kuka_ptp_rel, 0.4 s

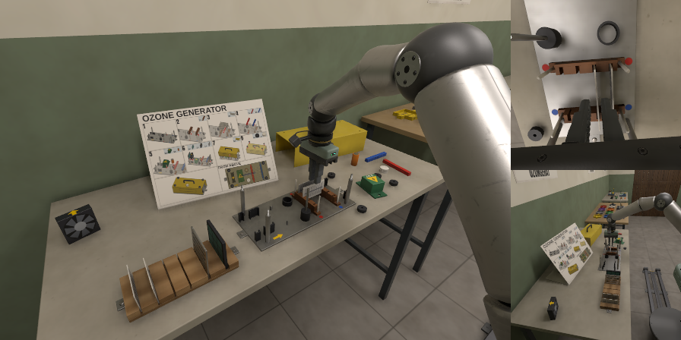R joints 22 43 0 77 0 60 67, 611 -236 86, 0 0 -100, 100 0 0, 13. Torso joints 474. Base. Camera 137 275 511, 73 -46 -51, -53 -84 -1

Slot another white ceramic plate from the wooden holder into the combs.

PTP_REL {A1 -4.99, A2 -7.43, A3 3.06, A4 6.93, A5 -2.02, A6 0.37, A7 -5.34}
